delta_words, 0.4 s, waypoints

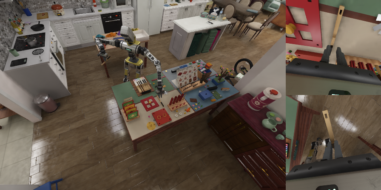R -532 1126 1478, 0 100 0, -90 0 43, 8. L 277 1331 965, 14 93 -35, 93 0 38, 20. Base. Camera 1407, 2 80 60, 100 -3 0

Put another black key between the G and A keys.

R right 0 tipaway 0 close 8 L left 6 down 46 away 3 ccw 1
